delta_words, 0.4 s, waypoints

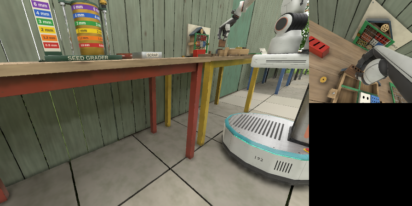R 723 -162 1504, -5 100 -2, -49 -1 87, 13, tips 22 50 176, 34 84 178, 8 84 177, -14 60 79, -31 59 72. Base. Camera 807, -1 33 94, 100 2 0

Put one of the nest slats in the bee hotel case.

R right 32 down 1 near 17 tipnear 1 ccw 8 tipleft 1 close 13t503528489i498486495m499486494r500500500l501500500
